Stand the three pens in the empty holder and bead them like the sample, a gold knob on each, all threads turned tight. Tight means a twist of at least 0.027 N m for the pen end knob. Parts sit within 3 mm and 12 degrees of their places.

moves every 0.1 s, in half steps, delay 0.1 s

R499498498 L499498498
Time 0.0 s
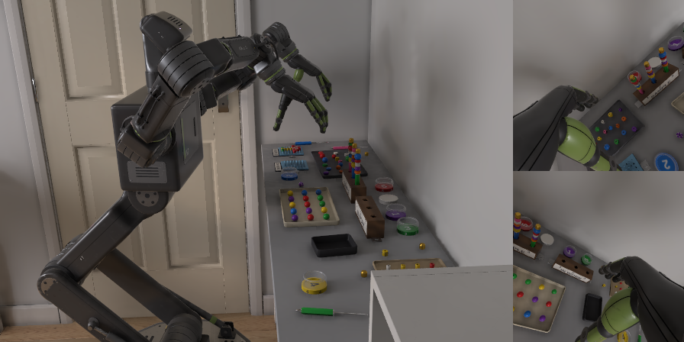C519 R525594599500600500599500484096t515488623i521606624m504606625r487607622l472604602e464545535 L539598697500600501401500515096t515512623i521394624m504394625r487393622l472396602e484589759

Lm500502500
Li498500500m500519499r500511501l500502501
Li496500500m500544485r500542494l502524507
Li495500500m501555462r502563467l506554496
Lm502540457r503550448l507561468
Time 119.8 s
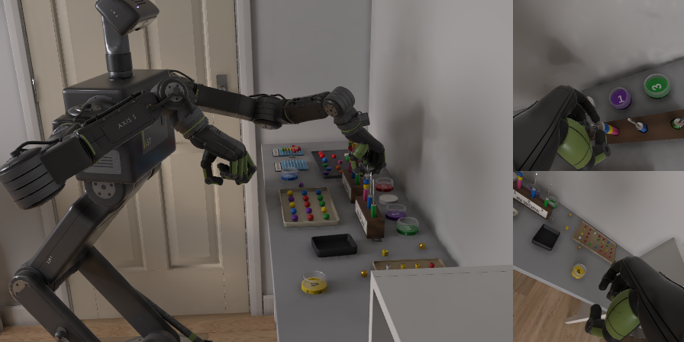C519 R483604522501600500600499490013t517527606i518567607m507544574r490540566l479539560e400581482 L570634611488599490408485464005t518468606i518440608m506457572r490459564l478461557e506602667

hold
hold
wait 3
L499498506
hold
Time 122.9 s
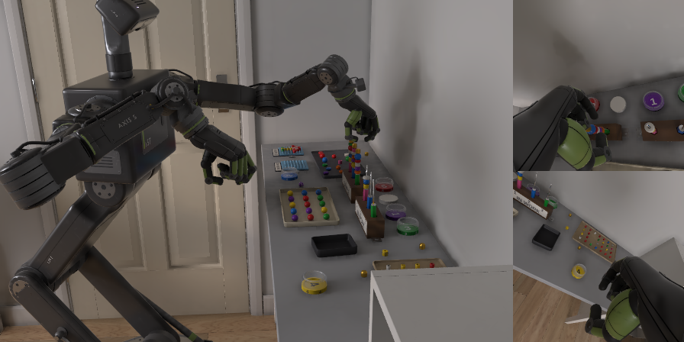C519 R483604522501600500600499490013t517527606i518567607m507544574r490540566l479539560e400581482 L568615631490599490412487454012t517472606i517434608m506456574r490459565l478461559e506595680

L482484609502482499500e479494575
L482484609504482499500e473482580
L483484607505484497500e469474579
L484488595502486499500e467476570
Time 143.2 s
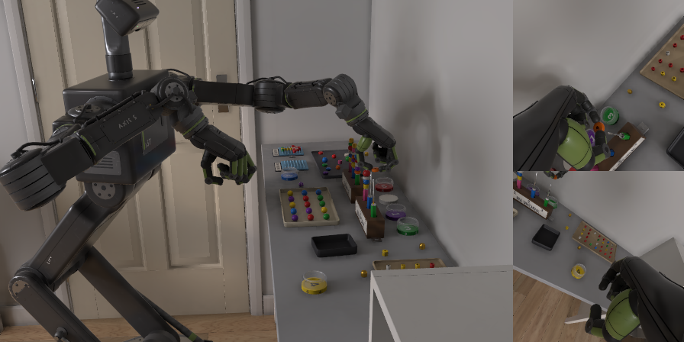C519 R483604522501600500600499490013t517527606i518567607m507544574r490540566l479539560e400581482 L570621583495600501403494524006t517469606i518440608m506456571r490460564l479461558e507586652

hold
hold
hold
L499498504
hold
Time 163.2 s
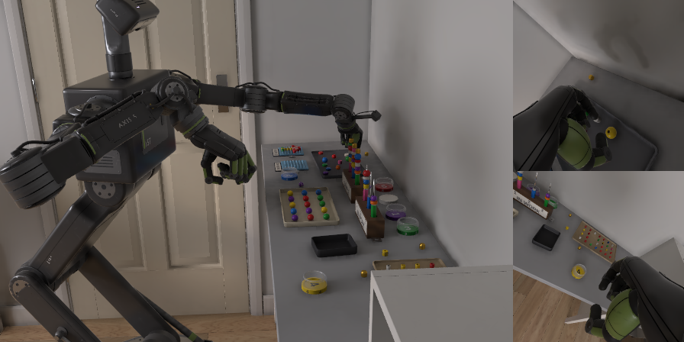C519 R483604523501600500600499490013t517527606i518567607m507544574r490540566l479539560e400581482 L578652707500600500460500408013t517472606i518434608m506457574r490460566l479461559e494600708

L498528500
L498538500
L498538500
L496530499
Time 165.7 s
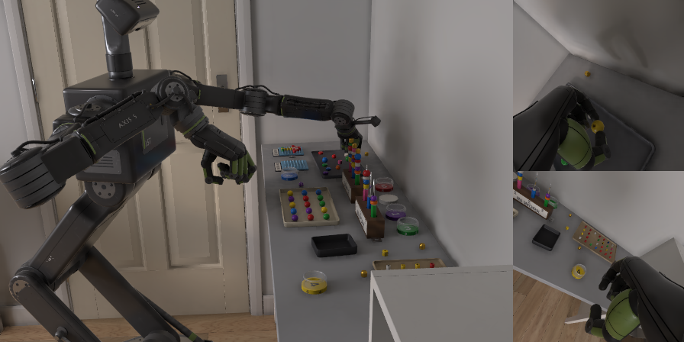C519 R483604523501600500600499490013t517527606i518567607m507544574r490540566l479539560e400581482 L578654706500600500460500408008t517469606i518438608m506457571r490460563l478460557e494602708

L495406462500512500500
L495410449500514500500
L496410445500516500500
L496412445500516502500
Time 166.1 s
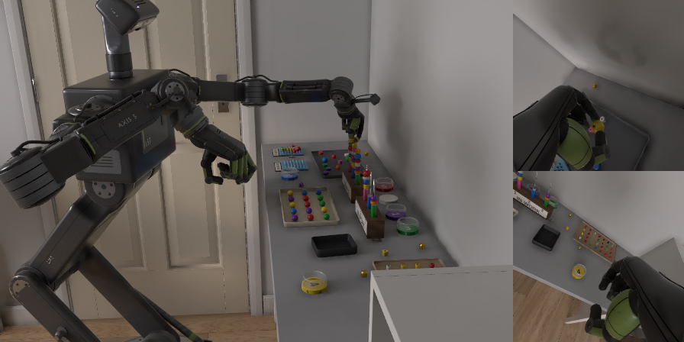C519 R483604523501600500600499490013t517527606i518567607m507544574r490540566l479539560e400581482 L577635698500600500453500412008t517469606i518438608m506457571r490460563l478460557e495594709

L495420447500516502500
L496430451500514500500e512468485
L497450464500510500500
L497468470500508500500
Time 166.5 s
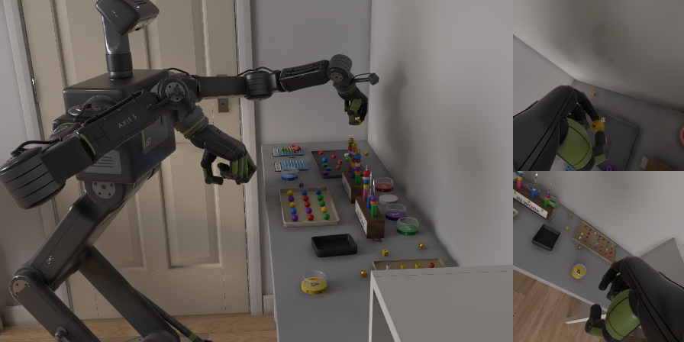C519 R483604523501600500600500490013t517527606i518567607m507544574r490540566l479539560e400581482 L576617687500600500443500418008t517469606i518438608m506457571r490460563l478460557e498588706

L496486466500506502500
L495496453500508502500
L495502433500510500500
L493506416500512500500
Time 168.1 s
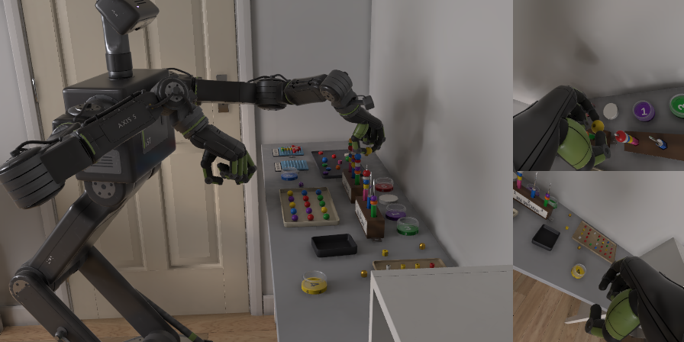C519 R483604522501600500600499490013t517527606i518567607m507544574r490540566l479539560e400581482 L571619612499600501414499448008t517469606i518438608m506457571r490460563l478460557e508587662

L494502443498510500500
L497500464498506500500
L499500487
L498498500
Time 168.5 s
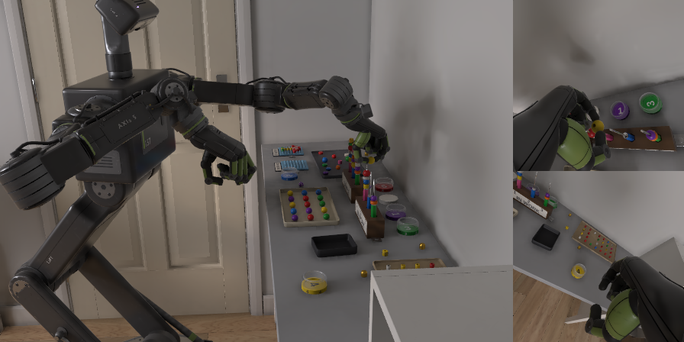C519 R483604522501600500600499490013t517527606i518567607m507544574r490540566l479539560e400581482 L570621598498600501411499455008t517469606i518438608m506457571r490460563l478460557e507586651

hold
hold
hold
hold
hold
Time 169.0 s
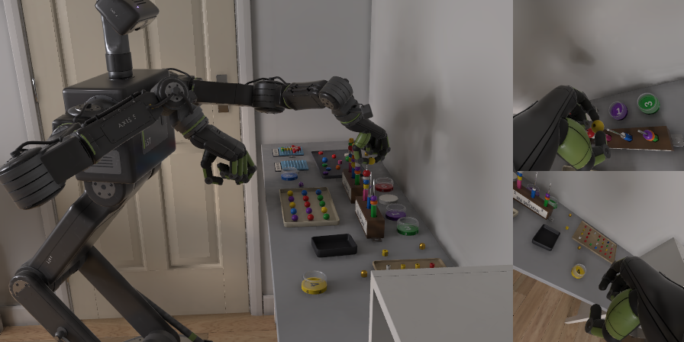C519 R483604522501600500600499490013t517527606i518567607m507544574r490540566l479539560e400581482 L570621598499600500411499455008t517469606i518438608m506457571r490460563l478460557e507586651

L499500504
hold
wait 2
L498502501
L498510501
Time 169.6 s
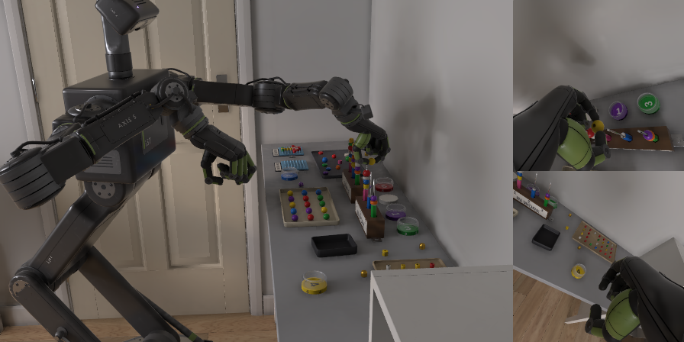C519 R483604522501600500600499490013t517527606i518567607m507544574r490540566l479539560e400581482 L570621598499600500411499455008t517469606i518438608m506457571r490460563l478460557e507586651

L498514500
L498512501
L497510503
L499508504
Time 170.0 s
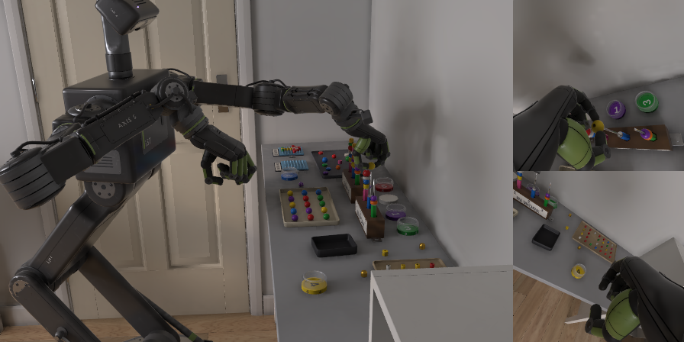C519 R483604522501600500600499490013t517527606i518567607m507544574r490540566l479539560e400581482 L570624597499600500411499455008t517469606i518438608m506457571r490460563l478460557e506588651

L500506506
L500506506
L499506506
L499508504
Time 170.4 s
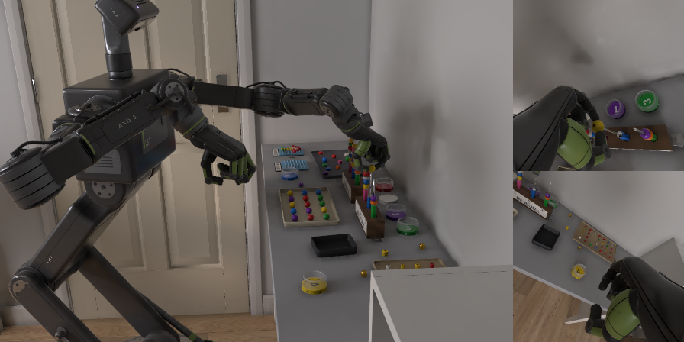C519 R483604522501600500600499490013t517527606i518567607m507544574r490540566l479539560e400581482 L570626598499600500411499455008t517469606i518438608m506457571r490460563l478460557e506589651

L497514503
L498522501
L498526501
L498524501
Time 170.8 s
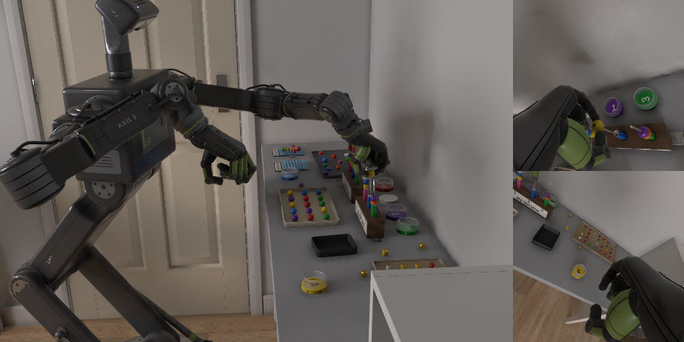C519 R483604522501600500600499490013t517527606i518567607m507544574r490540566l479539560e400581482 L570630598499600500411499455008t517469606i518438608m506457571r490460563l478460557e506591652

L498514501
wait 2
L497498503
Li500501500
Lt500501500i500499500
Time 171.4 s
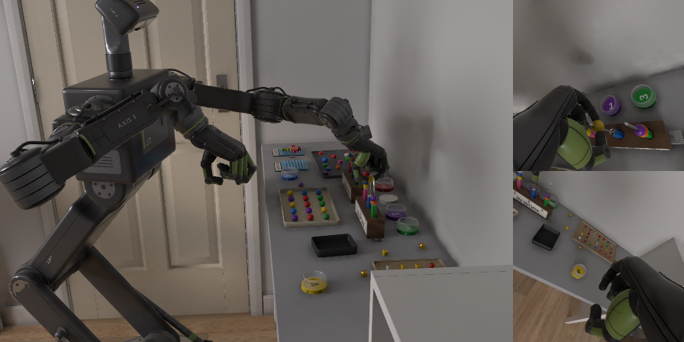C519 R483604522501600500600499490013t517527606i518567607m507544574r490540566l479539560e400581482 L570633598499600500411499455008t517469606i518438608m506457571r490460563l478460557e506593652

Lt500503500i500497500
Lt500503500
Li500497500
L500494502m500500502r500500502l500500501
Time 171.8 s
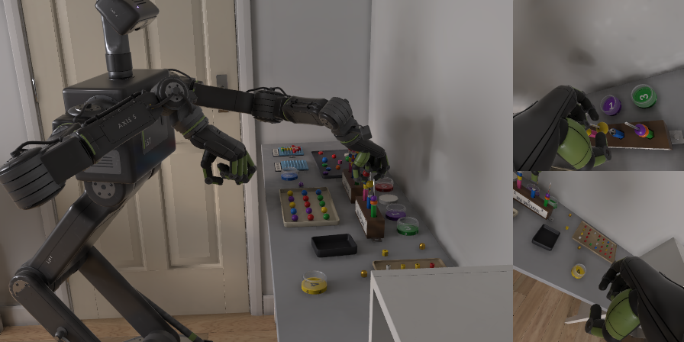C519 R483604522501600500600499490013t517527606i518567607m507544574r490540566l479539560e400581482 L570633598499600500411499455011t517472606i518435608m506457571r490460563l478460557e506593652

L500482502m500500503
L500464502r500500502l500500501
L499444506l500500501
L497432512m500500501r500500501e505460505
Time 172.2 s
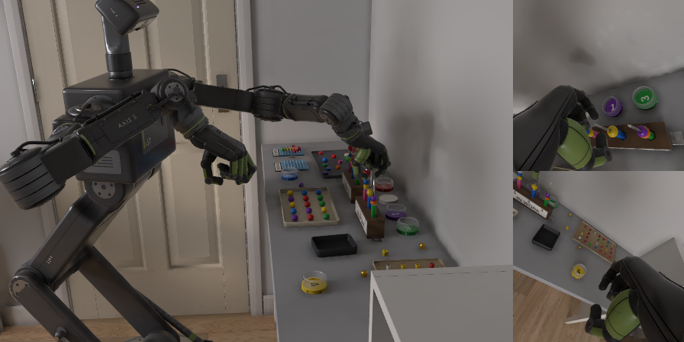C519 R483604522501600500600499490013t517527606i518567607m507544574r490540566l479539560e400581482 L570630598499600500411499455013t517473606i518434608m506457573r490460565l478460558e506591652

L493440529l501501501
L487458550500500502500i500501500
L481480576497500503500t500497499i500503498m500500499
L478492593497500503500t500499500i500501500m500499500
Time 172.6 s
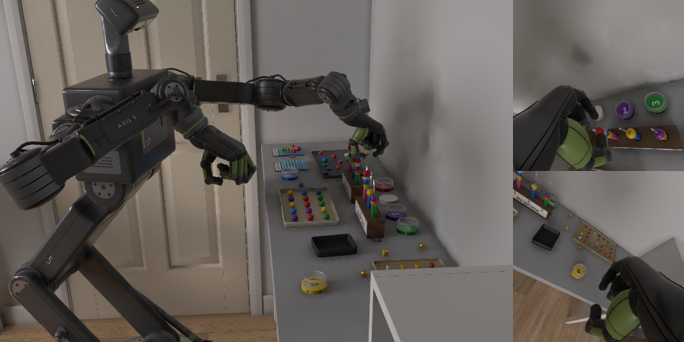C519 R483604522501600500600499490013t517527606i518567607m507544574r490540566l479539560e400581482 L569618604498600500411499455013t517473606i518434608m506457574r490460566l479461559e508586658

L476500603499500506500t500499500
L474500603499500506500m500500501
L472498602497500503500e480510600
L472498602497500503500e475504597
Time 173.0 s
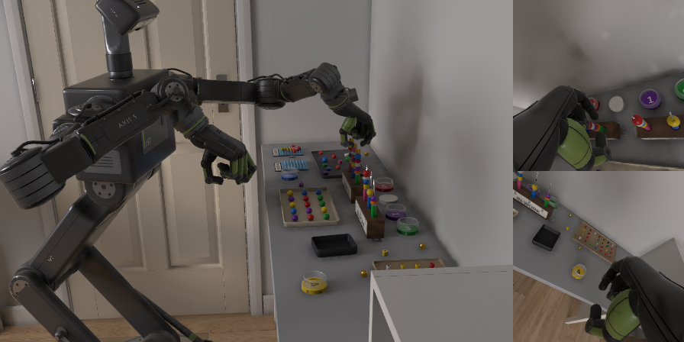C519 R483604523501600500600499490013t517527606i518567607m507544574r490540566l479539560e400581482 L564617625496600499411495455011t517471606i518435608m506456574r490460566l479461559e507590680

L474498603499500506500e468506591
L475498605499500506500e463504588
L475504605499500506500e457502586
L474510601497500505500
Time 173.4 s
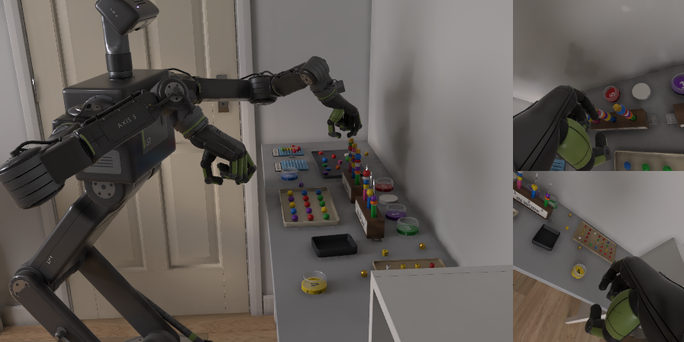C519 R483604522501600500600499490013t517527606i518567607m507544574r490540566l479539560e400581482 L558617648493600497411492456011t517471606i518435608m506457574r490460566l479461559e500591701

L475524599
L476538593499500504500
L478554585499500506500
L480564577497500503500
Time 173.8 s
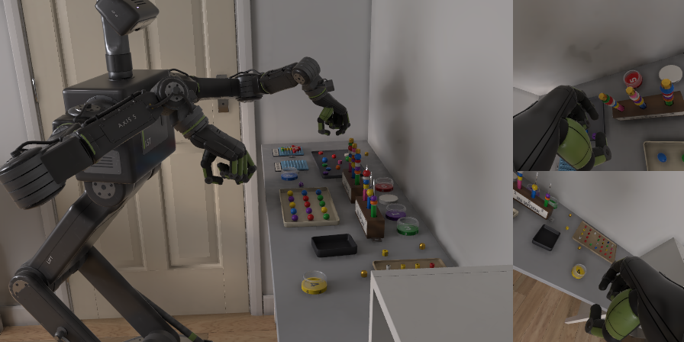C519 R483604523501600500600499490013t517527606i518567607m507544574r490540566l479539560e400581482 L553623670489599495411488456011t517471606i518435608m506457574r490460566l479461559e488593719

L482574570497500503500
L482578563
L484574556499500504500
L486564548
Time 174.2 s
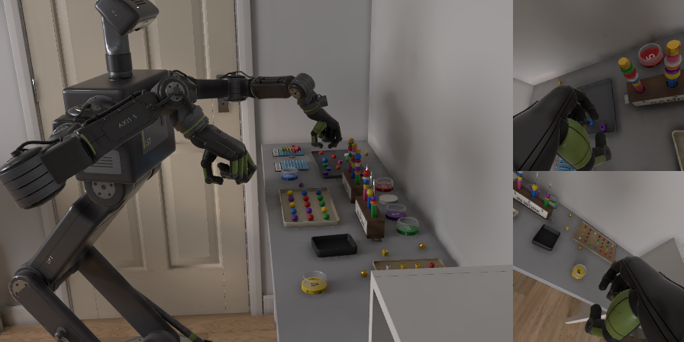C519 R483604523501600500600499490013t517527606i518567607m507544574r490540566l479539560e400581482 L549639686486599493411485456011t517471606i518435608m506457574r490460566l479461559e476595730

L491546535498500501500
L494530523
L495512511
L497502503
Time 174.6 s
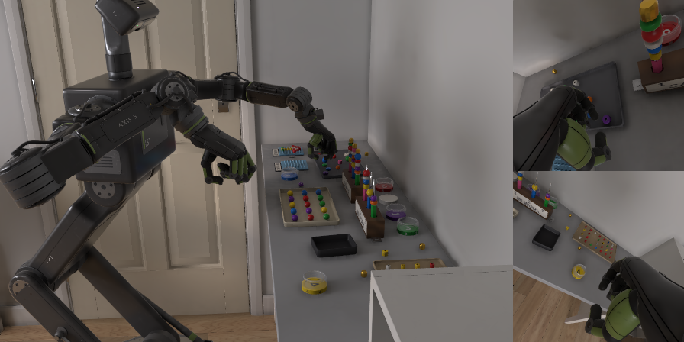C519 R483604523501600500600499490013t517527606i518567607m507544574r490540566l479539560e400581482 L548651694485598492412482457011t517471606i518435608m506457574r490460566l479461559e471595733

hold
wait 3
L499498498
hold
L499496498
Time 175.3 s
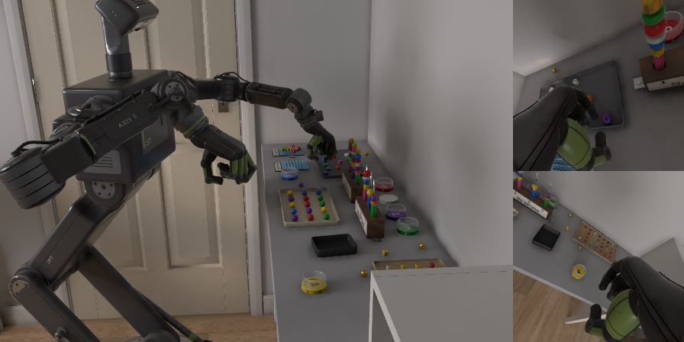C519 R483604523501600500600499490013t517527606i518567607m507544574r490540566l479539560e400581482 L547651694485598492412483457011t517471606i518435608m506457574r490460566l479461559e471595734

hold
hold
hold
L500510502
L500522502
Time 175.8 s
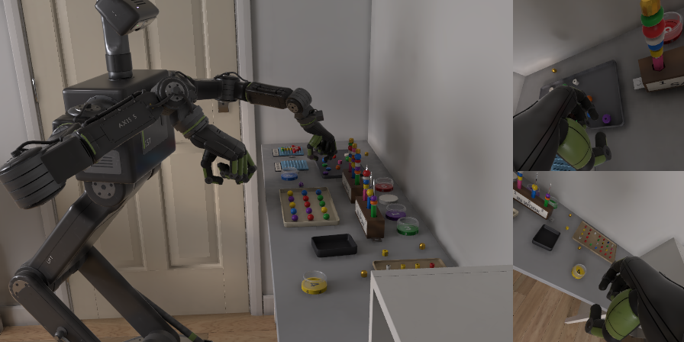C519 R483604523501600500600499490013t517527606i518567607m507544574r490540566l479539560e400581482 L548651694485598492412483457011t517471606i518435608m506457574r490460566l479461559e471595733

L500532502
L500536502e503504497
L498528500
L500516500
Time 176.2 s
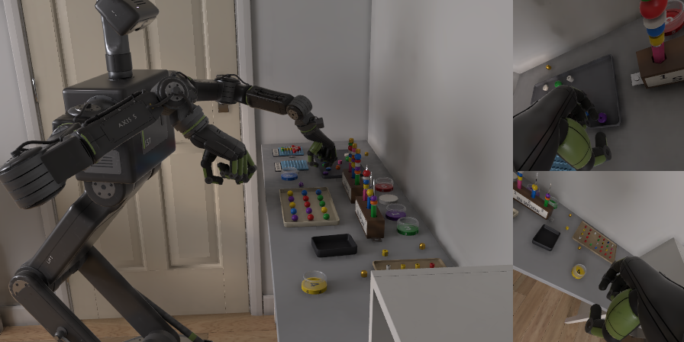C519 R483604523501600500600499490013t517527606i518567607m507544574r490540566l479539560e400581482 L548658694484598492412482457011t517471606i518435608m506457574r490460566l479461559e471597733

L498514500
L498510500
hold
hold
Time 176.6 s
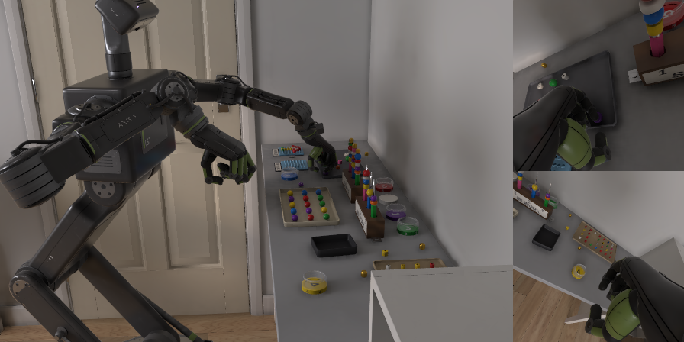C519 R483604523501600500600499490013t517527606i518567607m507544574r490540566l479539560e400581482 L548661694485599492412483457010t517471606i518436607m506457574r490460566l479461559e471597733

hold
L498506501i499499501
L498508501
L496508501i499498501
Li499497502
hold
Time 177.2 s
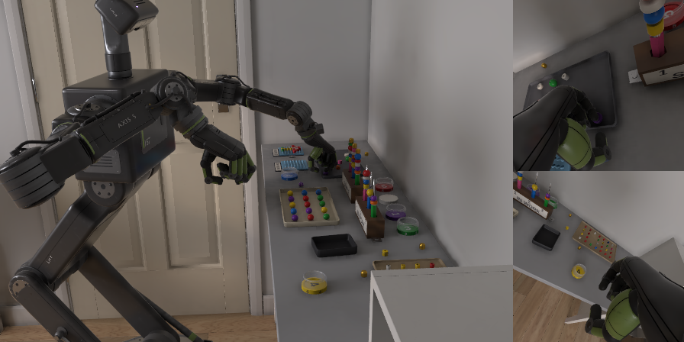C519 R482604523501600500600499490013t517527606i518567607m507544574r490540566l479539560e400581482 L548661694486599492411484457010t517471606i518436606m506457574r490460566l479461559e471597733

hold
L501506502i499497503
L510506502i499496503
L514506503
L514506503i498495503
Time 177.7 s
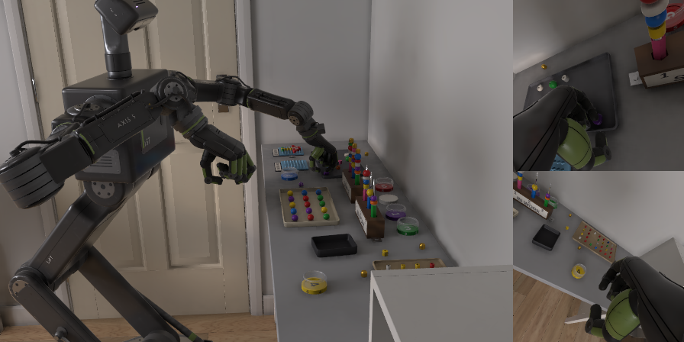C519 R482604523501600500600499490013t517527606i518567607m507544574r490540566l479539560e400581482 L550661694486599492411484456010t517471606i518436607m506457574r490460566l479461559e472598732

L514504502
L516504502i498495503
L514502503i499496503
L512500501i500500501
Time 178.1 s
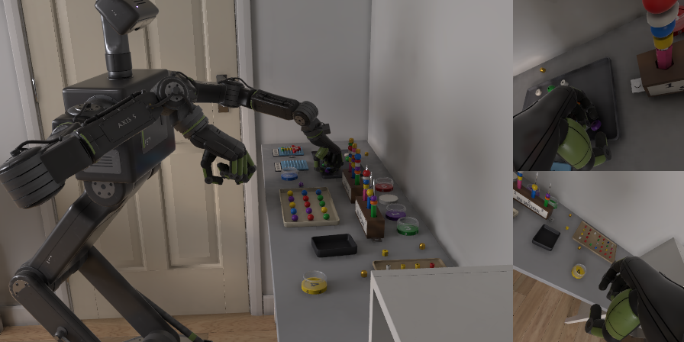C519 R483604523501600500600499490013t517527606i518567607m507544574r490540566l479539560e400581482 L553662695485598492412483457012t517471606i517432610m506457574r490460566l479461559e474599730

Li500503498
L502494500i501503498
L500486502
L498476501
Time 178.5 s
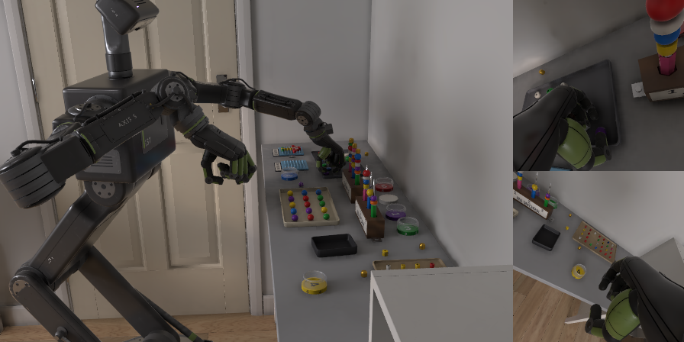C519 R483604523501600500600499490013t517527606i518567607m507544574r490540566l479539560e400581482 L555662695484598492412483457011t517471606i517434608m506457574r490460566l479461559e475600729

L500468500502496499500
L504466501503494495500
L507474504507488489500
L513482507510480484500
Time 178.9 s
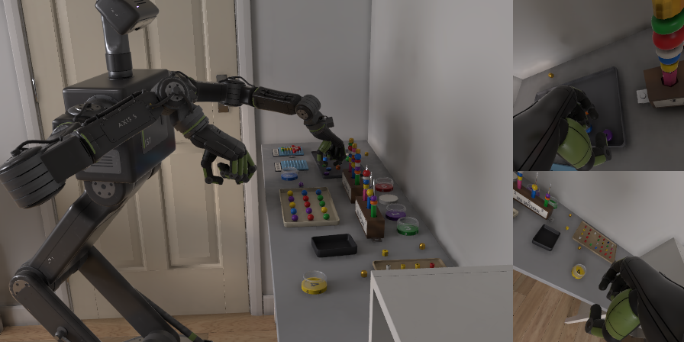C519 R483604523501600500600499490013t517527606i518567607m507544574r490540566l479539560e400581482 L556655695488599493413486453011t517471606i518434608m506457574r490460566l479461559e475598730

L515488506510480484500
L513490505510484486500
L506494501506490491500
hold
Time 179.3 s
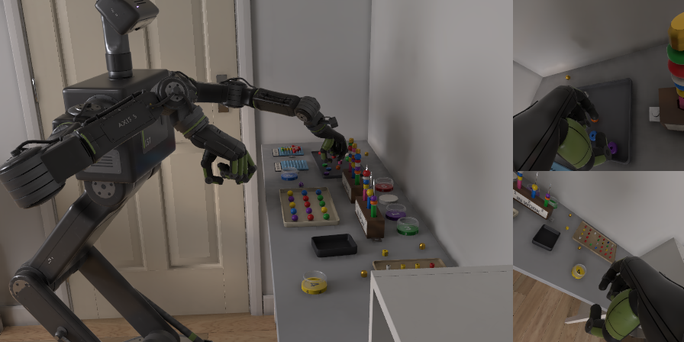C519 R483604523501600500600499490013t517527606i518567607m507544574r490540566l479539560e400581482 L560653697499600500419499441011t517471606i518434608m506457574r490460566l479461559e477599728

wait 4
L498498501
hold
hold
hold
L498498500500516500500
